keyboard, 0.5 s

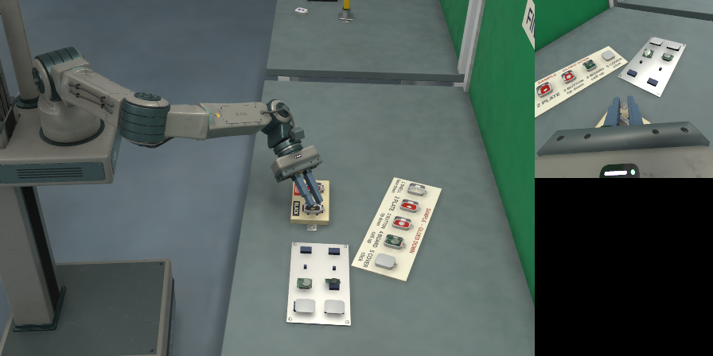R 107 1033 1304, 43 61 -66, -84 1 -54, 13. Camera 1101, 0 60 80, 100 0 0

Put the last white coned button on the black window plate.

> a1 f16 w24 x1
